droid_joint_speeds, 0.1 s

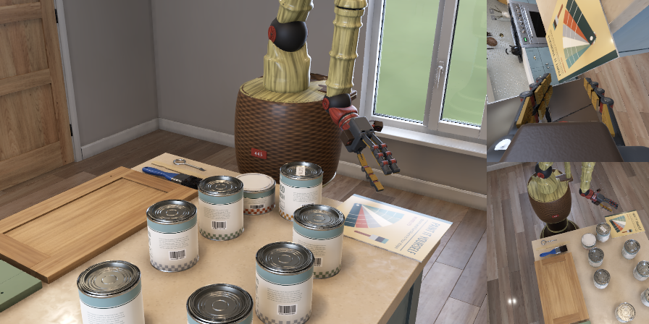R joints -59 24 41 121 0 -66 90, 317 473 68, 45 74 -51, -27 -43 -86, 66. Torso joints 332. Camera 1634 920 677, -76 -52 -39, -56 83 0

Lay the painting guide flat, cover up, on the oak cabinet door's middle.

[-0.02, 0.03, 0.04, -0.03, 0.04, -0.10, 0.00, 0.50, 0.000]
